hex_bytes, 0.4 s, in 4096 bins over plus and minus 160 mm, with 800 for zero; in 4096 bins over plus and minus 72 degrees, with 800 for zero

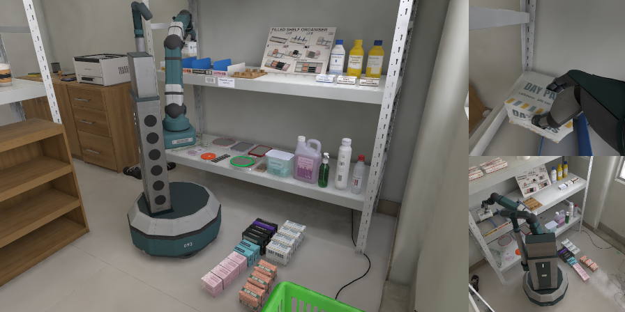R -322 150 2233, -40 87 30, 61 0 79, 51, tips 15 13 125, 21 79 125, 4 79 126. Base. Camera 1253, 0 40 92, 100 1 0

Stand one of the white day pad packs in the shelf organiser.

9826F58E783A7F6797A4180B8447F58007D97F67FF7ED7F8800800800
